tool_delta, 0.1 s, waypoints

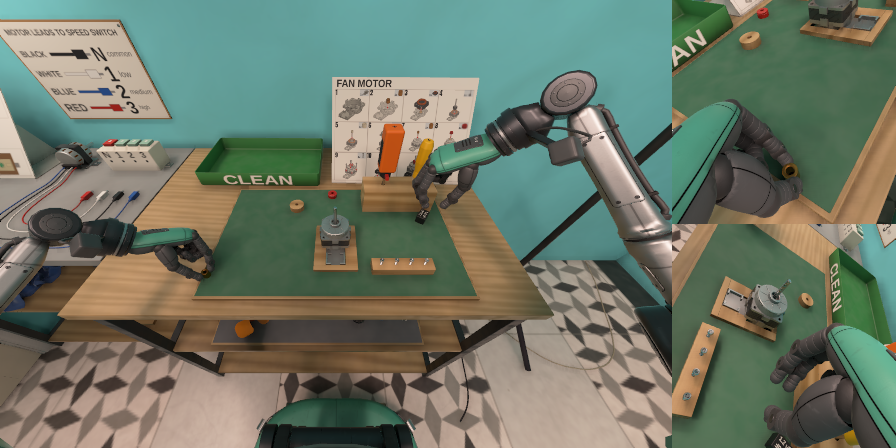R 199 300 336, 0 100 0, -97 0 25, 20, tips 15 29 124, 23 64 125, 6 64 125, -10 40 66, -21 39 59. L -287 426 253, 32 92 -24, -60 0 -80, 3, tips 15 -34 125, 16 -60 125, 6 -44 68, -10 -40 60, -21 -40 54. Base. Head 0 39. Camera 454, 0 74 68, 100 0 0

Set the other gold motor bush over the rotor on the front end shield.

R500500501500500500501t500499500i500501500m500500500r500500499l500501499 L508500482501499500497t501492498i501507498m500500497r500500498l500499498 B501500500 E499500
